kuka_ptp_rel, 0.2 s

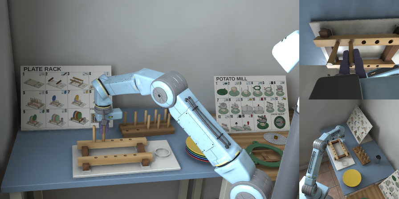R joints -7 45 -13 68 -12 79 2, 688 5 956, 1 1 -100, -51 -86 -1, 10. Torso joints 467. Camera -153 886 1638, 52 -75 -40, -80 -60 6

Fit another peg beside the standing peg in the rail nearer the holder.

PTP_REL {A1 -0.01, A2 -0.01, A3 0.00, A4 0.02, A5 0.03, A6 -0.06, A7 0.02}
GRIP(21.4)
